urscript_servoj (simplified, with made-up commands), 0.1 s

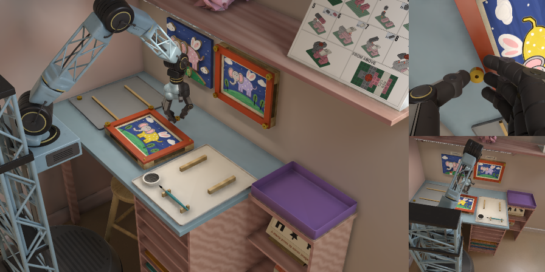R joints 29 38 29 109 -26 40 -136, 680 -69 102, 0 1 -100, -88 48 1, 21, tips 0 -23 176, 30 18 178, 0 21 178, -30 20 178. Torso joints 474. Base. Camera -567 -1776 1482, 52 63 -58, 77 -64 0
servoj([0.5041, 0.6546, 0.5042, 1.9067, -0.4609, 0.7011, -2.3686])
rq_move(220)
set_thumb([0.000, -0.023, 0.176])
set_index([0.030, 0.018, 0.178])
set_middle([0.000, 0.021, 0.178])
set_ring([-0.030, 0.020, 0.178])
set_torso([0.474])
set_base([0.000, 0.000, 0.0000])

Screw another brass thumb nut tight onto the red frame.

servoj([0.5791, 0.6490, 0.4959, 1.9136, -0.4728, 0.6973, -2.4303])
rq_move(246)
set_thumb([0.000, -0.019, 0.175])
set_middle([0.000, 0.016, 0.177])
set_base([0.000, 0.000, 0.0002])
